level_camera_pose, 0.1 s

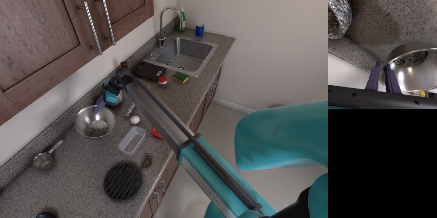R -383 736 672, -67 73 -14, 27 6 -96, 15. Camera 875, -1 74 67, 100 2 0
R404684418433573486527506404015

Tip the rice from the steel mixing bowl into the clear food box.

R403681417431569480539512409000
